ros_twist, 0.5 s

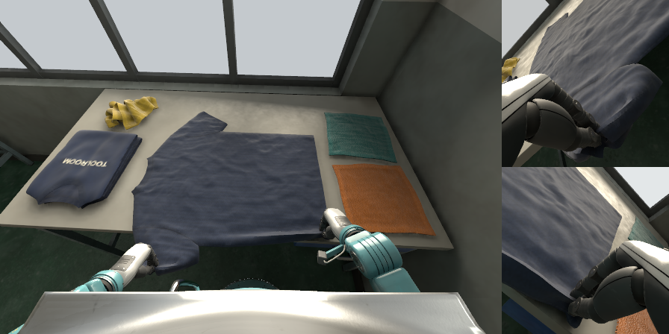R 311 -226 785, 0 0 -100, 100 -4 0, 0, tips 15 37 126, 22 52 126, 5 52 126. L 213 274 789, 0 0 -100, -100 6 0, 0, tips 15 -40 126, 22 -52 126, 5 -51 126. Base. Head 0 55. Camera 130 0 1383, 57 0 -82, 0 -100 0

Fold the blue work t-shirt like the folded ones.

right_twist: {linear: {x: -0.049, y: 0.003, z: 0.001}, angular: {x: 0.00, y: 0.00, z: 0.00}}
right_gripper: {position: 0.000}
right_thumb: {thumb_x: 0.000, thumb_y: 0.000, thumb_z: 0.000}
right_index: {index_x: 0.000, index_y: 0.000, index_z: 0.000}
right_middle: {middle_x: 0.000, middle_y: 0.000, middle_z: 0.000}
left_twist: {linear: {x: -0.048, y: 0.003, z: 0.002}, angular: {x: 0.01, y: 0.00, z: 0.00}}
left_gripper: {position: 0.000}
left_thumb: {thumb_x: 0.000, thumb_y: 0.000, thumb_z: 0.000}
left_index: {index_x: 0.000, index_y: 0.000, index_z: 0.000}
left_middle: {middle_x: 0.000, middle_y: 0.000, middle_z: 0.000}
cmd_vel: {linear: {x: 0.000, y: 0.000}, angular: {z: 0.000}}
head: {pan: 0.00, tilt: 0.00}
